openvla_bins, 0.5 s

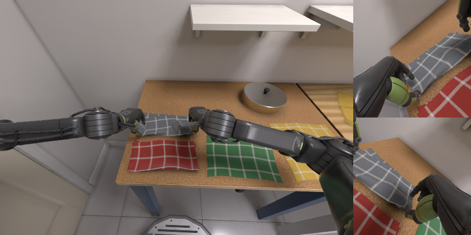R 59 38 583, -10 55 83, -12 -83 54, 17, tips 15 25 125, 15 69 125, 7 44 74, -10 40 66, -22 39 59. L -141 43 588, 12 56 82, -20 82 -53, 17, tips 15 -25 124, 15 -70 126, 6 -44 74, -10 -40 66, -22 -39 60. Base. Head 2 48. Camera 1309, 0 -67 -74

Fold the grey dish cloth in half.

165 123 107 111 129 125 45 128 128 128 128 128 128 128 128 128 128 128 128 128 128 128 127 106 125 111 126 131 45 128 128 128 128 128 128 128 128 128 128 128 128 128 128 128 128 128 128 128 128
